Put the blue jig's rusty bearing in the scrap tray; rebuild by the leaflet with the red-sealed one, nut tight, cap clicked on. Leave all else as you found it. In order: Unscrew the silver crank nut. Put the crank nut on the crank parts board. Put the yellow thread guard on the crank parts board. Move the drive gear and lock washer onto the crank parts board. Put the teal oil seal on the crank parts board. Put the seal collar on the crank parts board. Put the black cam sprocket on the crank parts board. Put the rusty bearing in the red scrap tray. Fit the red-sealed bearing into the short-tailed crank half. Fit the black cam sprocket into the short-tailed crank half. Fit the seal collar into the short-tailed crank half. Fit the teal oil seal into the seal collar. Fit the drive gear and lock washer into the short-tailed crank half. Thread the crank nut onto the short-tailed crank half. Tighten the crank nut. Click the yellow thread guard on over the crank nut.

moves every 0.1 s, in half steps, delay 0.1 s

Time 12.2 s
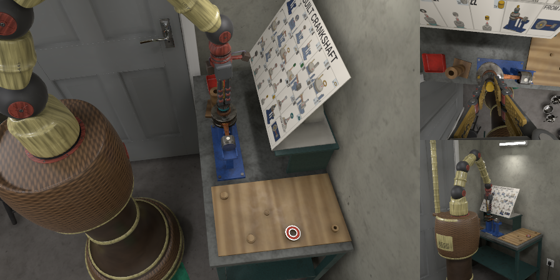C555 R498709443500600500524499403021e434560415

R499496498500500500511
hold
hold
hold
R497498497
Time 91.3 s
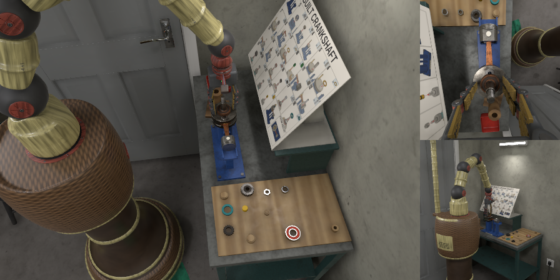C555 R498722443500600499401500487065e439568417

hold
hold
hold
R500496497500500500481
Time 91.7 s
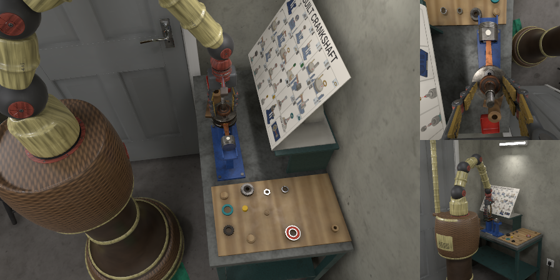C555 R498723442500600500401500487065e440570418

hold
hold
hold
hold
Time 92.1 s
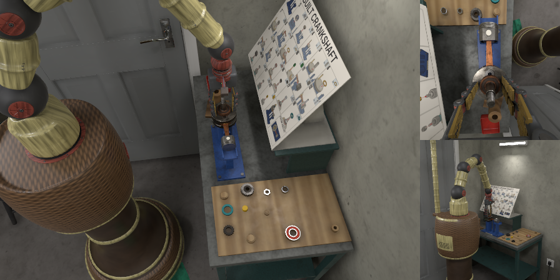C555 R498723442500600499401500487054e440570418

hold
R499498498500500500493
Re517498505
R497494497
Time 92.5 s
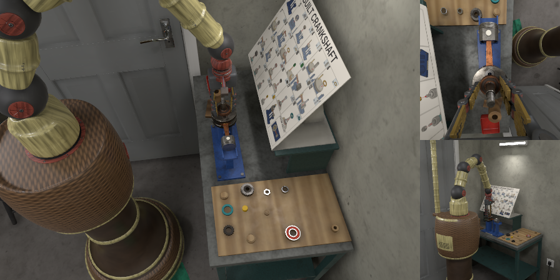C555 R498723442500600499401500487050e440569418

R497480497
R499462498
R499444498
R497438497
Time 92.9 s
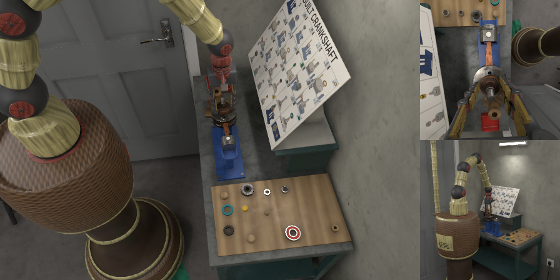C555 R498719442500600499401500487050e439567417

R499436498
R500440497
R500442497
R500446500
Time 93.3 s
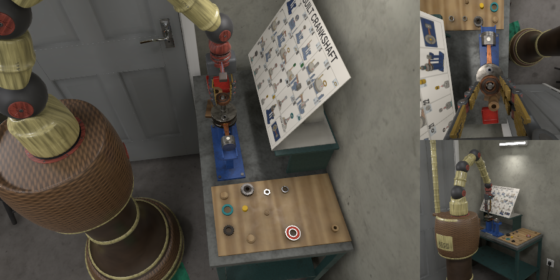C555 R498705442500600499401500487050e432559414

R499458514
R496476529
R494496559
R491512584
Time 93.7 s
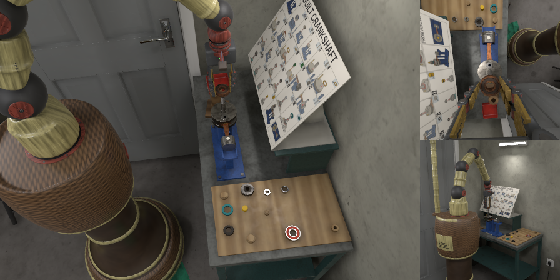C555 R497700449500600499401500487050e429557417

R490526601
R489534607
R488542605
R488546603
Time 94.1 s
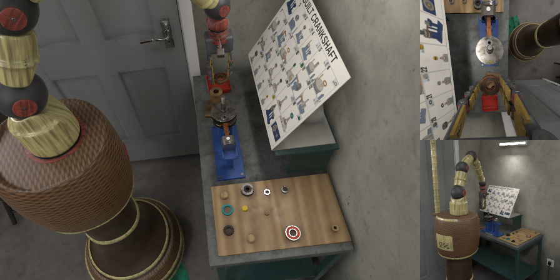C555 R496706469500600498401500487050e431563426

R490550598
R491554597
R490560596
R490564593
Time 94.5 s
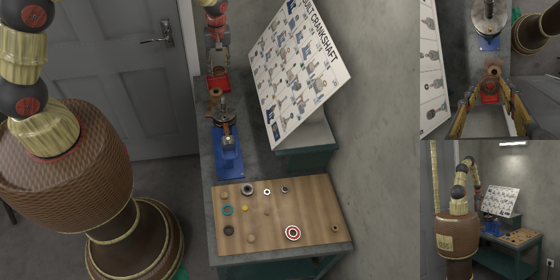C555 R494718490500600498401499487050e435574440

R489570588
R490574583
R492582576
R494586569
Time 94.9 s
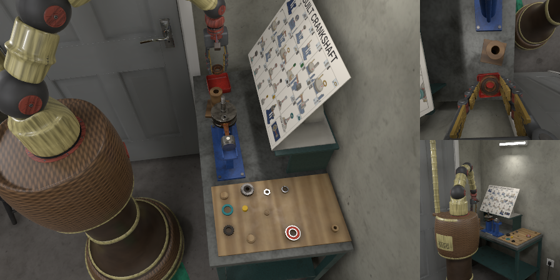C555 R492734509499600498401499487050e437590454

R496592555
R496590539
R496572521
R498548507
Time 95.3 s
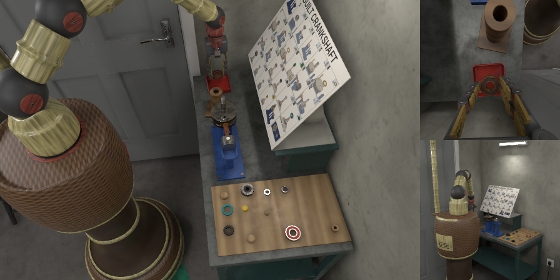C555 R491753520499600499401499487050e439609463

R502520499
hold
R500496497
hold
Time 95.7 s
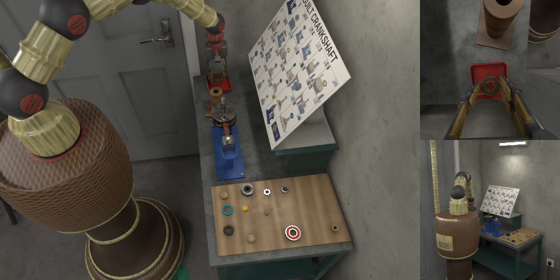C555 R491758521500600500401500487050e440615465

R499500498
R499510498
R500526497
R500538497
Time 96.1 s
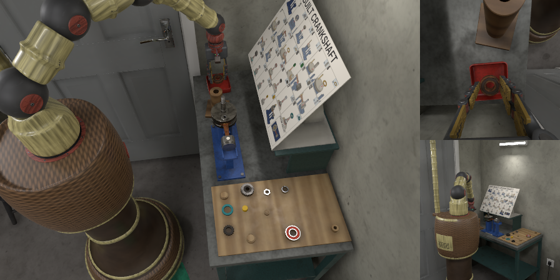C555 R491760521500600499401500487050e440616465

R499540498502500499500
R499532498
R499520498
R497506497
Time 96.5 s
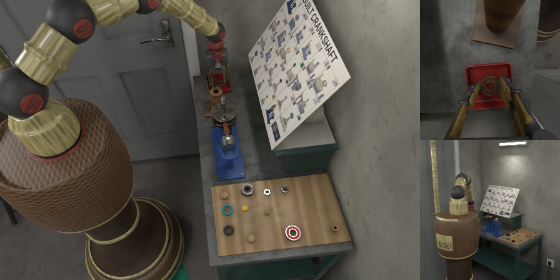C555 R491768521500600500401500487050e441623466

R496502495
hold
hold
R496502495500500500510
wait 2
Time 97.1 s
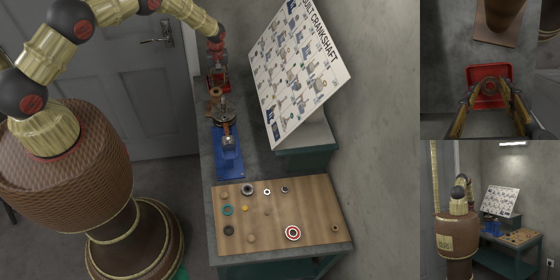C555 R491768521500600500401500487050e441624466

hold
R497500497
hold
R499488496
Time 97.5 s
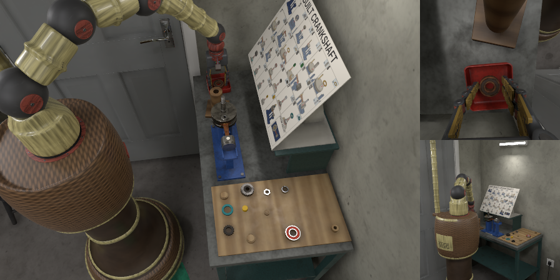C555 R491769521500600500401500487060e441625466

R499476496
R499460498
R499448498
R499432496
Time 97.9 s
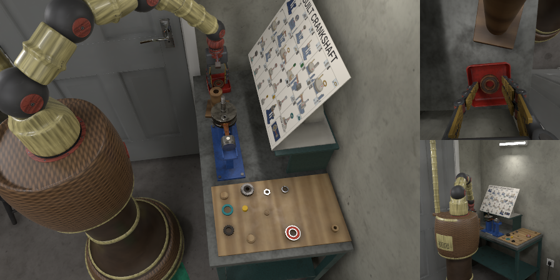C555 R491763521500600500401500487061e440619465

R499414493
R503398487
R506388479
R510386468
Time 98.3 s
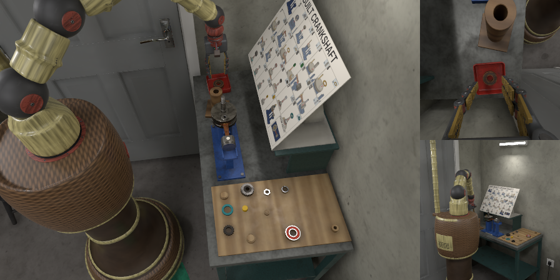C555 R492744519501600500401501487061e438603461

R513388459
R517394448
R520398440
R523406430
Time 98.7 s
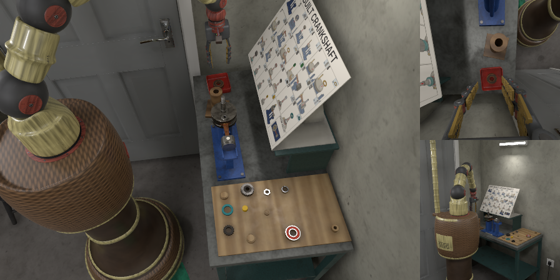C555 R495722509501600501401501487061e436585452

R525412423
R527420416
R529426412
R531434405
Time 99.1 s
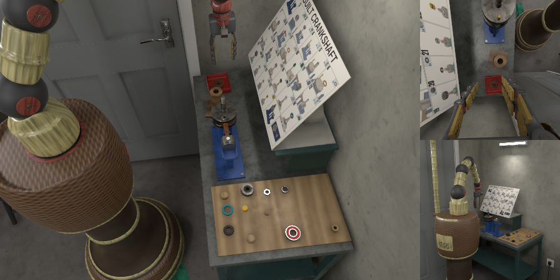C555 R500707495501600501401501487061e435575443

R533440401
R534446400
R535452397
R535458394
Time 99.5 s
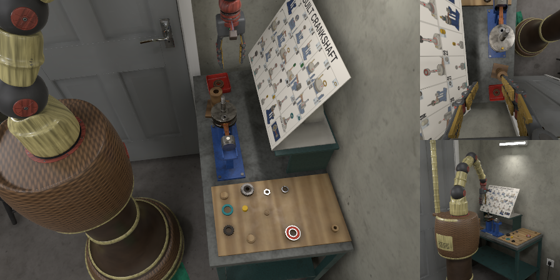C555 R507696475500600501401500487060e434566430

R534464393
R537470393
R537476390
R537480390
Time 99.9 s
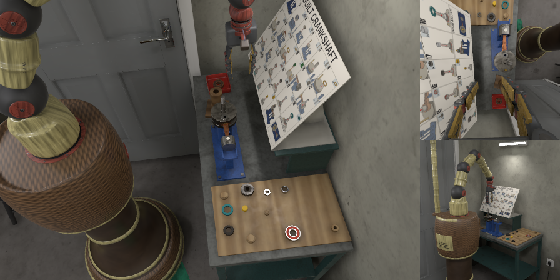C555 R516689450500600500401500487061e436560416

R537486390
R537490390
R538494389
R537500390500500500500
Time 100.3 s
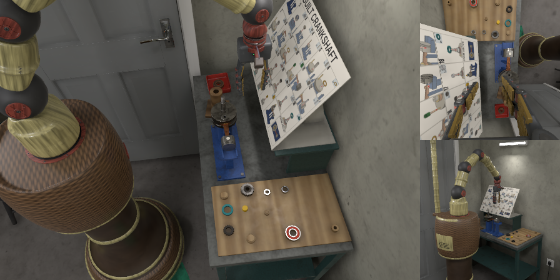C555 R523687431500600500401500487061e438559408

R537506390
R537510390
R535514391
R535518394
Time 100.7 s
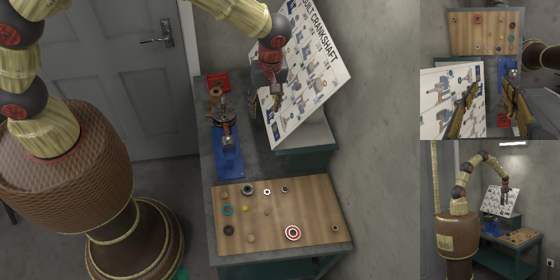C555 R531689408500600501401500487061e443561397

R533526395
R535530397
R533536398
R533542401
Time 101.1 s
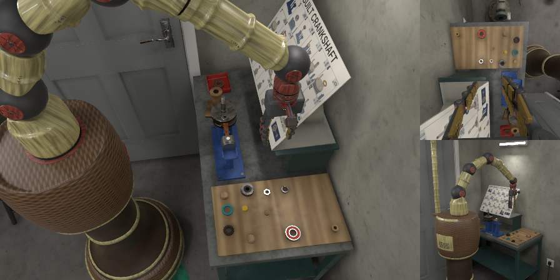C555 R539695386499600501401500487061e450567387

R531550405
R529556409
R527562413
R527570419
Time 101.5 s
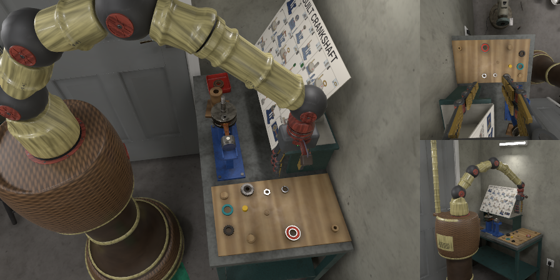C555 R546707365499600501401499487061e458578377

R525578426
R523584433
R519590441
R516598451
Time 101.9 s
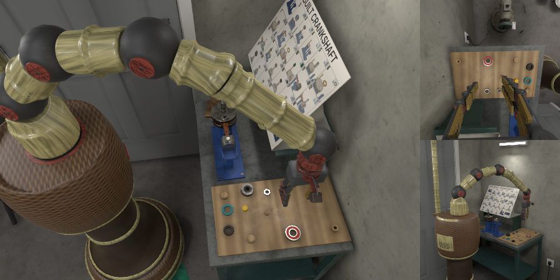C555 R552726348499600501401499487060e467597366

R511602460
R509604472
R506600482
R502586490
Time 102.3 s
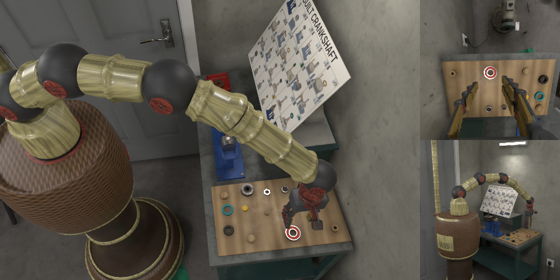C555 R555748341499600500401499487060e472616361

R499564498
R498536504
R498512504
hold
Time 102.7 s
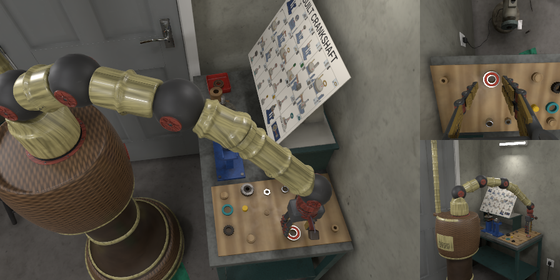C555 R555758340500600500401500487061e474623361

hold
hold
hold
R497496503
R495494504
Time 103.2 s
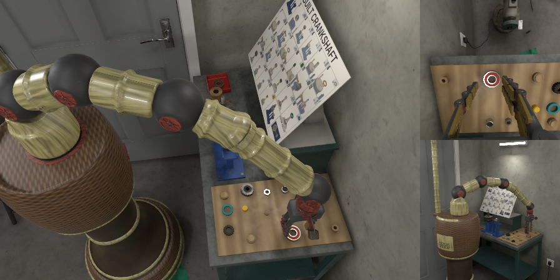C555 R555758340500600500401500487060e474624361

R494494505
hold
R497496503
hold
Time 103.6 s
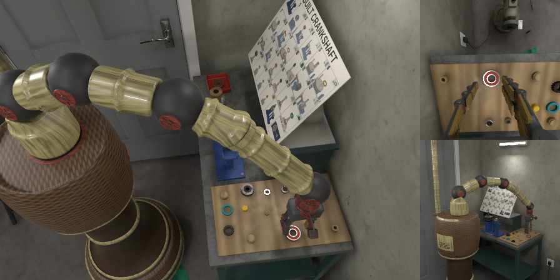C555 R555758341500600500401500487060e473623361

R497500500500500500504
R495518497
R492540494
R492546494
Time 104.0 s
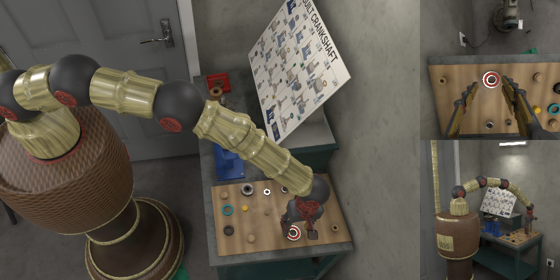C555 R554760340500600500401500487061e474625361

R493536495
R496516498
hold
hold
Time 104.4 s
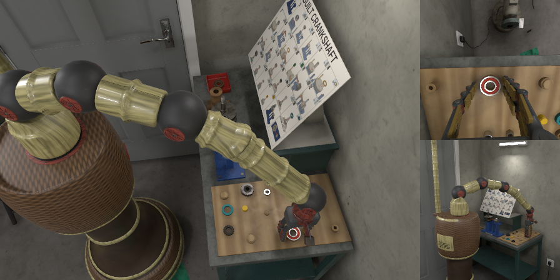C555 R554768339500600500401500487065e474631360

R496496501
hold
hold
R498496501
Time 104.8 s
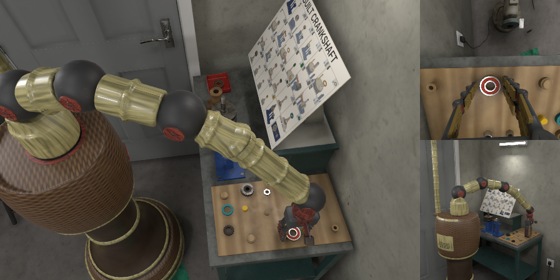C555 R554768339500600500401500487065e474631360

hold
hold
R496496501500500500482
hold
hold
R498494501
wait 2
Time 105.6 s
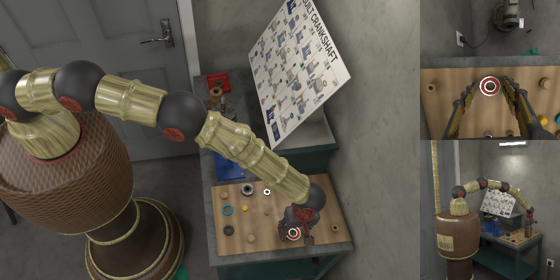C555 R554768339500600500401500487061e474632360

hold
R498496501499500498493
R498494501
R498472501
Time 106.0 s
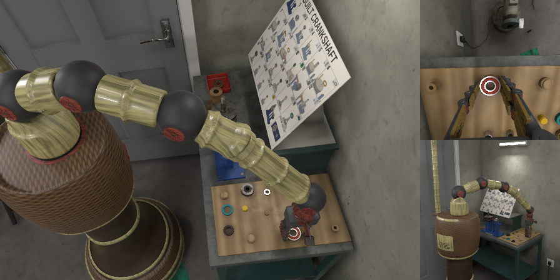C555 R554768339500600500401500487050e474631360

R496444501
R494416508
R484406518501500502500
R478404536
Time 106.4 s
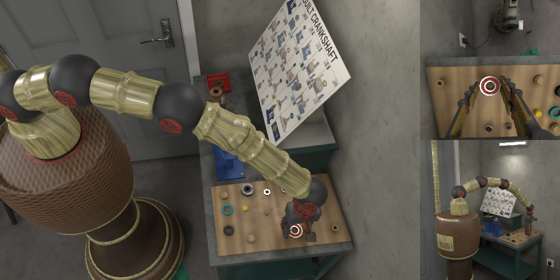C555 R553759340501600499401501487050e473622361

R470406552
R462414567
R458418573
R455426578
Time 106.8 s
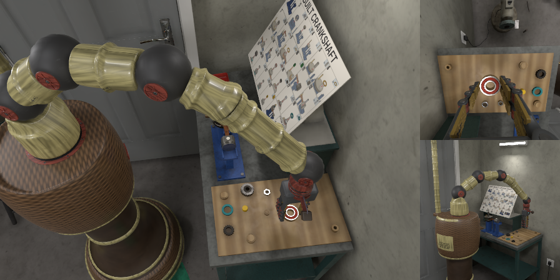C555 R547738351501600500401501487050e466598369

R453432582
R450438584
R450442587
R450444590
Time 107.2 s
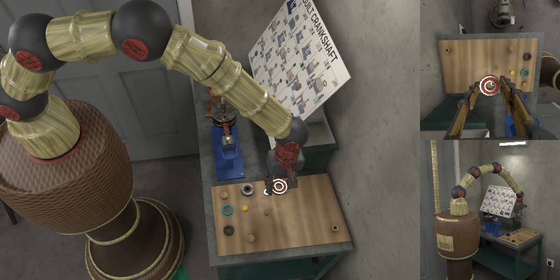C555 R538725368501600500401501487050e459583378

R450446590
R450450590
R448452591
R449454593
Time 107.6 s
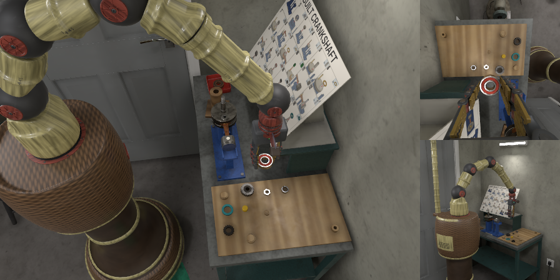C555 R528715387501600500401501487050e450571388

R448458594
R446460595
R446462595
R446462595
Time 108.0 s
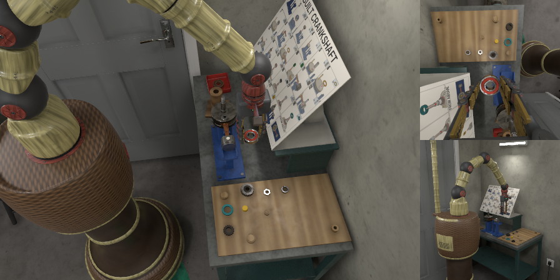C555 R517707406501600500401501487050e441563398

R446466595
R446470595
R446474595
R448480591
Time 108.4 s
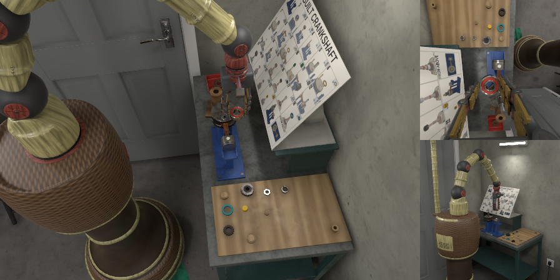C555 R507701426501600500401500487050e433558406

R453486582
R464498560
R478506539
R490506516
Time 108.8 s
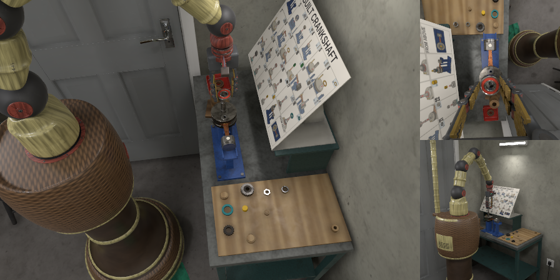C555 R498700441500600500401500487050e429557413

R497500503
hold
hold
hold
